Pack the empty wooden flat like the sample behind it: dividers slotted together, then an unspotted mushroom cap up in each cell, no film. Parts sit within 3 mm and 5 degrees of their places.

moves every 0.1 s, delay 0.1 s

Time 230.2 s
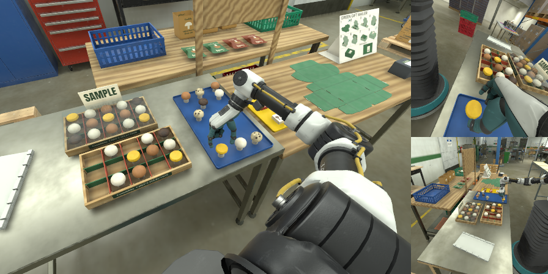C547 R518635374507597475403500475041t515508624i515585626m506543574r490540566l479539560e578585326 E457546

R499499498500500500500
hold
hold
R499498499
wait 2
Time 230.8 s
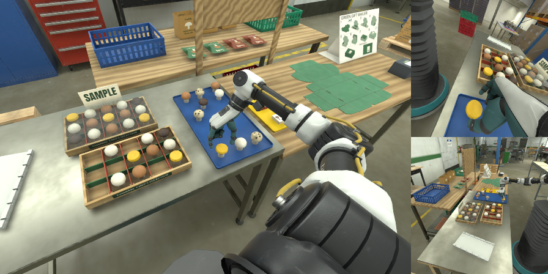C547 R518635374507597475403500475041t515508624i515585626m506543574r490540566l479539560e578585326 E457546

hold
R499507499t500505500i500496500
R498514499
R498515499i500496500
R499510499t500504500i500495500
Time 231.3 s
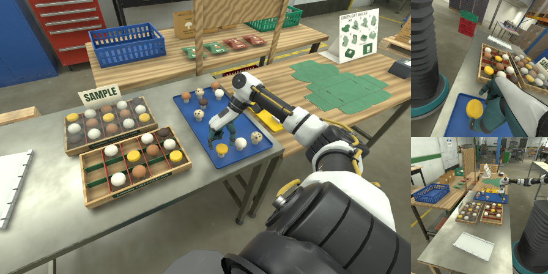C547 R517638374507597475403500475036t515512624i515583626m506543574r490540566l479539560e576588326 E457546

R500504499i500495500
Rt500503500i500495500
Rt500504500i500495500
Rt500504500i500495500
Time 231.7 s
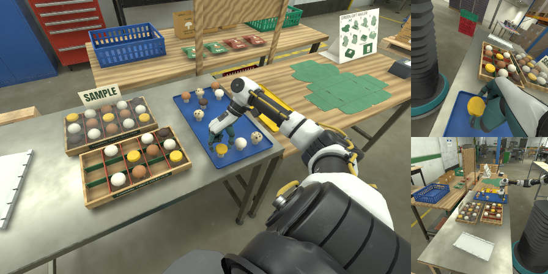C547 R517641374507597475403500475030t515515624i515577626m506543574r490540566l479539560e575590325 E457546

Rt500504500i500494500
R500496499t500501500i500498500
R500488499t500505499i500494499m500500498r500500498l500500498
R498477499m500500497r500500497
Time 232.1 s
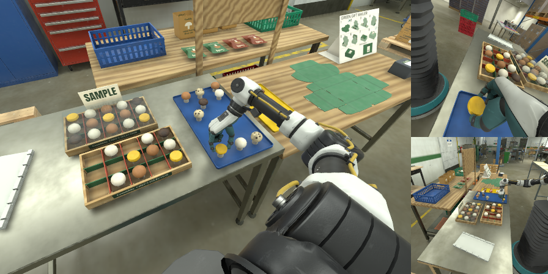C547 R517641374507597475403500475026t515517624i515574626m506543574r490540566l479539560e575590325 E457546

R490467498t500507499i500493499m500500497l501500497
R480463497500501500500i501494499m500500497r500500497l501500497
R464471496500503500500m500500497r500500497
R450485495499506500500i501494499m500500497l500501498
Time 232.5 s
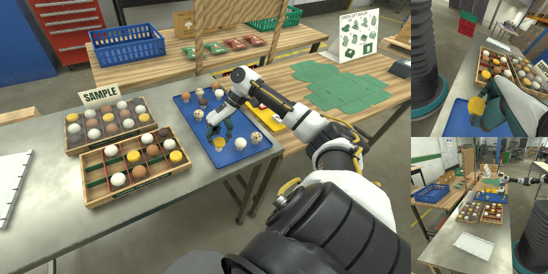C547 R513630374507597475403500476025t515518624i515572625m506543571r490540563l479539557e576585328 E457546

R442495494499508500500m500500497r500501498
R440498494500509500500
R441499494501509500500m500501498r500501498l500501499
R443499494501509500500
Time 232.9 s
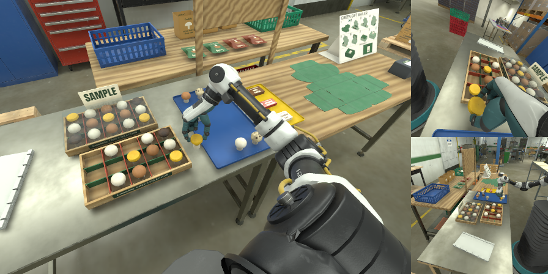C547 R492626371504596474401500486024t515518624i515572625m506543567r490540561l479540555e559599328 E457546

R443498494501509500500
R442498493500509500500
R442498493500509500500
R442499494501509500500
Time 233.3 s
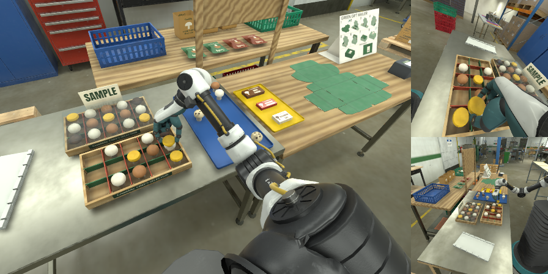C547 R468626369501596474400500498025t515518624i515572625m506544566r490541559l478541554e534610325 E457546

R442499494501509500500
R443498494501509500500
R444498494501508500500
R443498493501509500500
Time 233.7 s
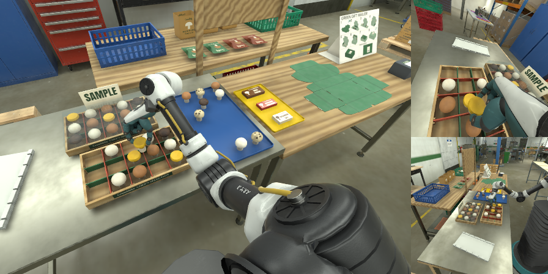C547 R444626367498596474401501511025t515518624i515572625m506544566r490541559l478541554e509611319 E457546

R442499493501509500500
R443499494501509500500
R445498495501508501500
R448498495501507501500
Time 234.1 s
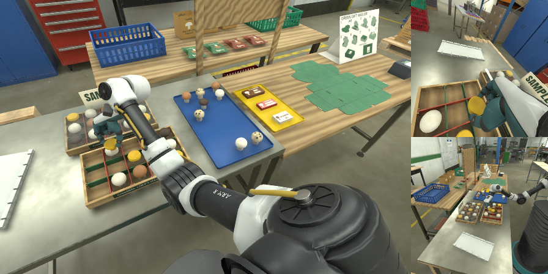C547 R420626365495596474403501523025t515518624i515572625m506544566r490541559l478541554e489605312 E457546

R458499496
R470499496501502500500
R485499498
hold
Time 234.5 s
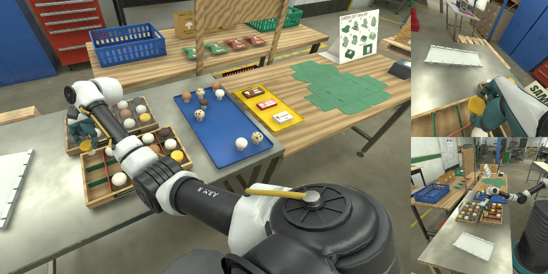C547 R403626363493597475404501529025t515518624i515572625m506544566r490541559l478541554e478597310 E457546

hold
hold
hold
hold
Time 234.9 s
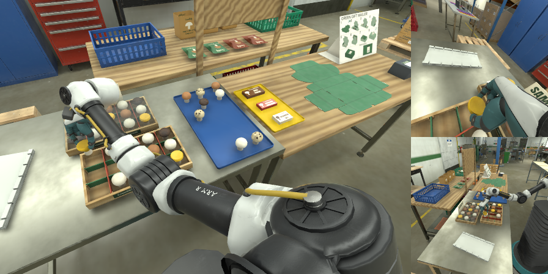C547 R401626363493597475405501530025t515518624i515572625m506544566r490541559l478541554e477596310 E457546

hold
R501508499
R501518499
R501526499
R501527499
